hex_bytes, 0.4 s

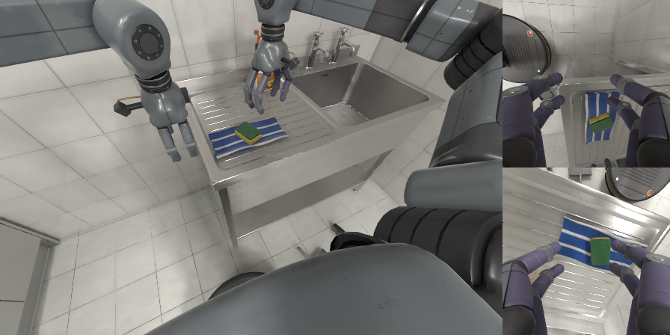R 55 341 559, 0 100 0, -73 0 -69, 85, tips 22 -52 176, 22 52 176, -22 52 176, -22 -52 176. L -197 353 377, -7 99 16, -39 -17 90, 80, tips 22 50 176, 22 -49 176, -22 -49 176, -22 49 176. Camera 1400, 0 78 62, 100 0 0

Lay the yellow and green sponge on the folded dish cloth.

done
